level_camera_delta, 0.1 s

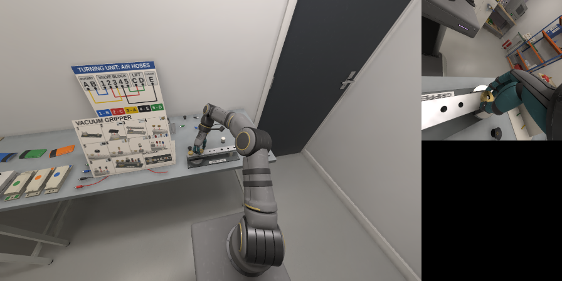R -53 582 482, 0 100 0, -62 0 -79, 21, tips 13 20 105, 18 54 106, 3 54 105. Base. Camera 1518, 0 72 69, 100 0 0

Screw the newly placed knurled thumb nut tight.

R499499500500557500485t500510498i499492497m500498499 B500500500
